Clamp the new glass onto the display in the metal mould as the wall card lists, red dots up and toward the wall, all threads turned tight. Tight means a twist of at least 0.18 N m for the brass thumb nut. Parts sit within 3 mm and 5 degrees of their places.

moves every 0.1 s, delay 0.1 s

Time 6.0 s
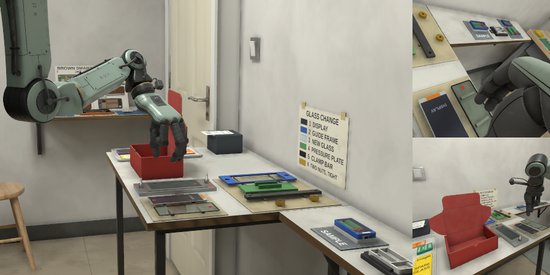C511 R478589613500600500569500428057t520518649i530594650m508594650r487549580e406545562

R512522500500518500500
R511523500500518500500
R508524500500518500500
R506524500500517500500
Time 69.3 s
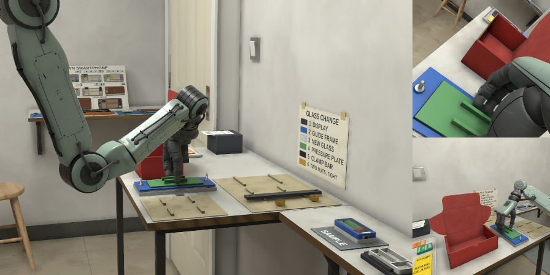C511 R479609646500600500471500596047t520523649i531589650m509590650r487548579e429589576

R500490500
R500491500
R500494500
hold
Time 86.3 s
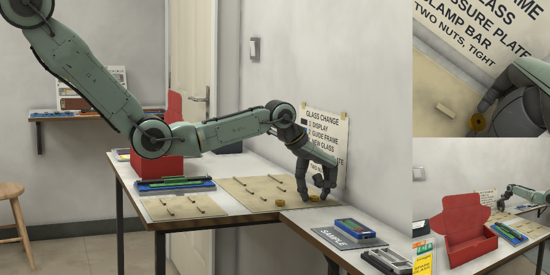C511 R578616616500600501596500529014t520533649i521580650m508552590r487548580e468569578

Rt500502499i500498499m500500499r500500499
Rt501505498i501495498m500500497r500500497
Rt501510497i502490497m500499496r500500496
Rm500500496
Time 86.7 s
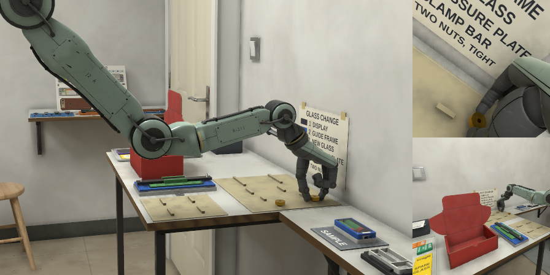C511 R578616616500600500596500529009t520536648i521577649m508552587r487548577e468569578

Ri501490498m500500496r500500496
Rt500510497i501489497m500500496
R500499500t500511497m500500496r500500497
R500497500m500500496r500501497
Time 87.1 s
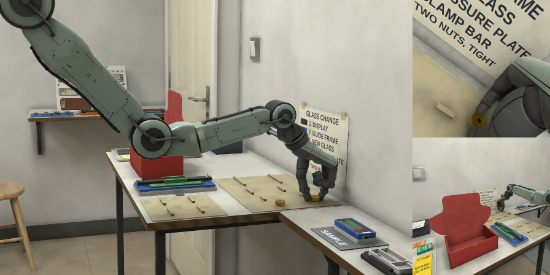C511 R578616616500600500596500529008t520537648i521576650m508552582r487548573e468569578

R500494500
R500490500i502488497m500500496r500501497
R500488500
R500489500m500501497r500501497
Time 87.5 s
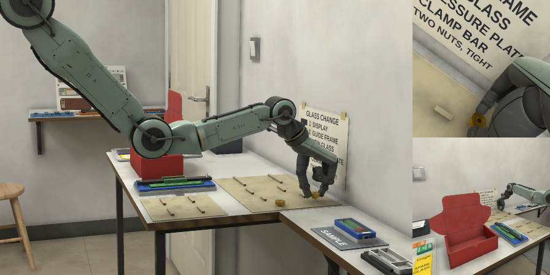C511 R578612616500600500596500529008t520537648i521576650m508552578r487550570e469569579

R500493500
hold
Rm500501499r500501499
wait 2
R500501500
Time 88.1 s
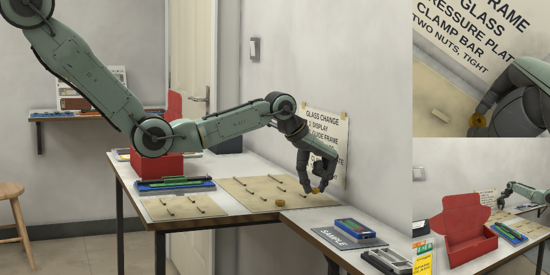C511 R578610616500600500596500529009t520537648i521576650m508554575r487551567e469568579

Re499495500
Re499491500
Re498489500
Re498489500
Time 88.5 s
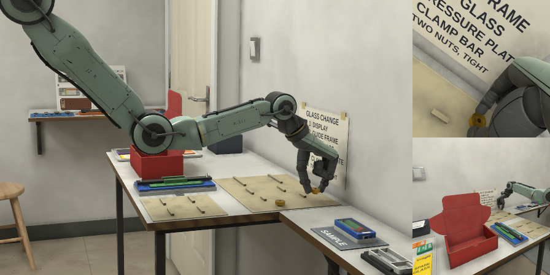C511 R578610616500600500596500529009t520537648i521576650m508554575r487551567e469565578

Re498486500
Re498484500
Re498482500
Re499481500
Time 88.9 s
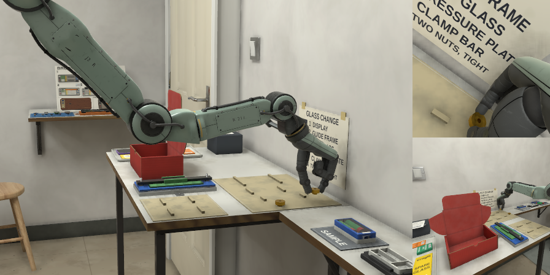C511 R578611616499600500596500529009t520537648i521576650m508554575r487551567e468558578

Re499480500
Re500480500
Re500480500
Re501481501
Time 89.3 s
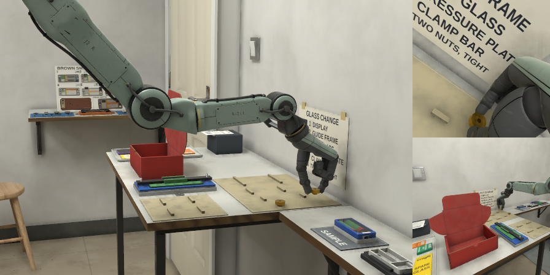C511 R578611616500600500596500529009t520537648i521576650m508554575r487551567e468549578

Re501482501
R500499500t502511498e501483501
Re501485501
Re501489501
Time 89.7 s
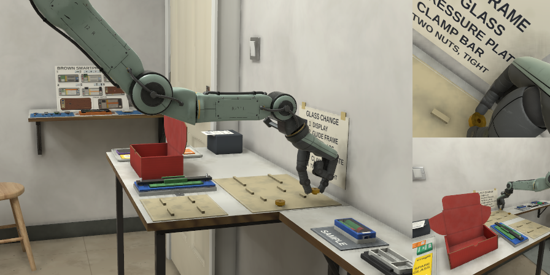C511 R578610616500600500596500529009t520537649i521576650m508554575r487551567e469541579

Re501492501
R500499500
hold
hold
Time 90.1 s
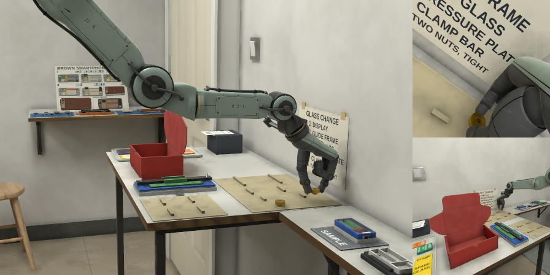C511 R578610616500600500596500529009t521537649i521576650m508554575r487551567e469539579

hold
R500490500500495500500
R498480501499490500500
R488476506500485500500
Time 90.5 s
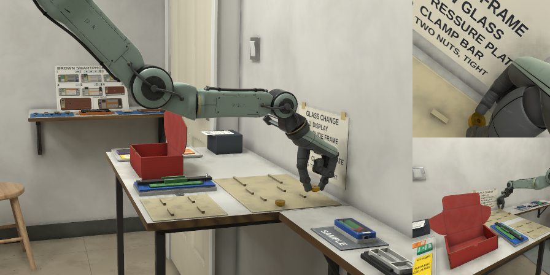C511 R577606616500600500593500536009t521537649i521576650m508554575r487551567e469539578

R476478512500480500500
R465483517500477500500
R457489521500476501500
R455494523500475501500
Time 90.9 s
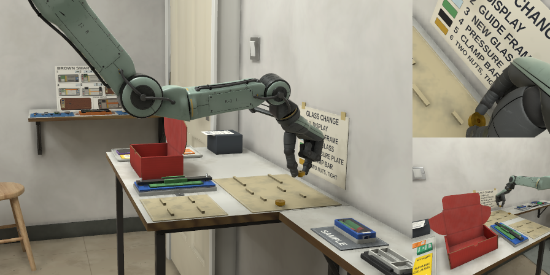C511 R563598623501600499576500565009t521537649i521576650m508554575r487551567e460546576

R455496523501475501500
R454498523501475501500
R454499523500475501500
R455500523500475502500
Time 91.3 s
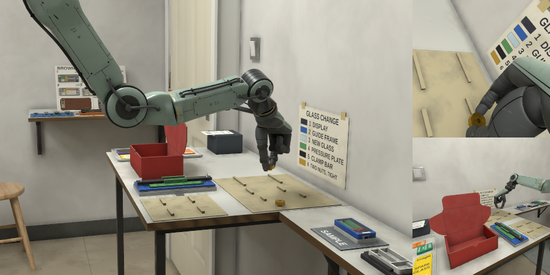C511 R543597633502600500546500589009t521537649i521576650m508554575r487551567e452551576

R454502524500475502500t500511497
R454503523500475501500
R454504523500475501500
R455504523500475501500
